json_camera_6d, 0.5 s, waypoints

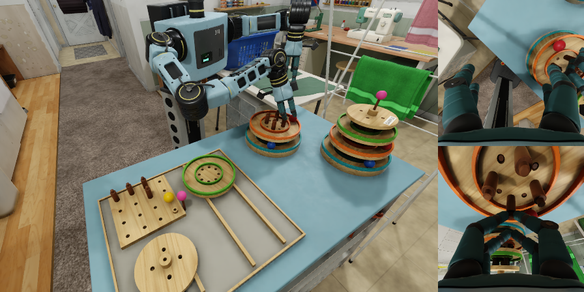R 272 -121 801, 42 75 51, 19 -62 76, 5, tips 18 -10 130, 19 11 130, -19 7 129, -19 -7 129. L 297 -308 887, 3 77 63, -23 62 -75, 112, tips 19 66 131, 19 -66 131, -19 -66 131, -19 66 131. Base. Camera 555, -3 -77 -63
{"right": {"position": [0.272, -0.121, 0.801], "rotation": [-0.885, 0.221, 0.409, 0.193, -0.625, 0.757], "gripper": 0.005, "thumb": [0.018, -0.010, 0.130], "index": [0.019, 0.011, 0.130], "middle": [-0.019, 0.007, 0.129], "ring": [-0.019, -0.007, 0.129]}, "left": {"position": [0.297, -0.308, 0.887], "rotation": [0.973, 0.120, -0.195, -0.227, 0.622, -0.750], "gripper": 0.112, "thumb": [0.019, 0.066, 0.131], "index": [0.019, -0.066, 0.131], "middle": [-0.019, -0.066, 0.131], "ring": [-0.019, 0.066, 0.131]}, "base": [0.000, 0.000, 0.000]}

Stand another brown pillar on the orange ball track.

{"right": {"position": [0.270, -0.123, 0.799], "rotation": [-0.884, 0.222, 0.411, 0.194, -0.626, 0.755], "gripper": 0.000, "thumb": [0.019, -0.006, 0.129], "index": [0.019, 0.003, 0.128], "middle": [-0.019, 0.004, 0.128], "ring": [-0.019, -0.004, 0.128]}, "left": {"position": [0.298, -0.307, 0.887], "rotation": [0.973, 0.120, -0.195, -0.227, 0.622, -0.749], "gripper": 0.112, "thumb": [0.019, 0.066, 0.131], "index": [0.019, -0.066, 0.131], "middle": [-0.019, -0.066, 0.131], "ring": [-0.019, 0.066, 0.131]}, "base": [0.000, 0.000, 0.000]}
